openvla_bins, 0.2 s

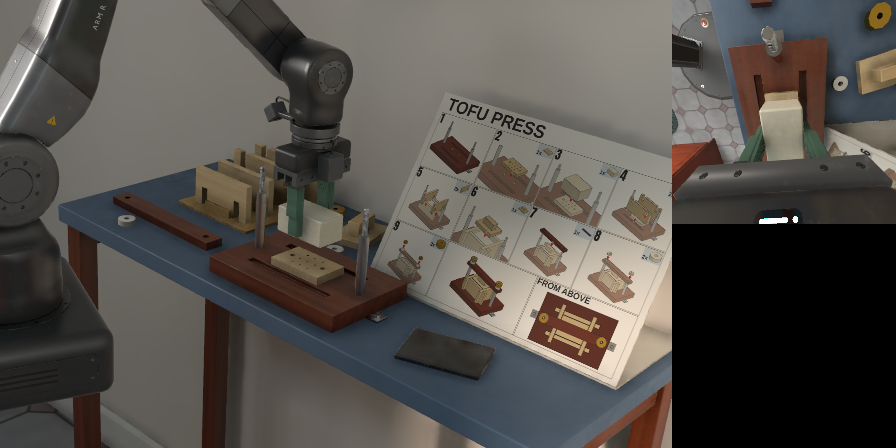R -39 -2 1545, -7 92 38, 67 -24 70, 47. Camera 698, 7 -92 -39

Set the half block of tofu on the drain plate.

127 139 132 128 128 128 104
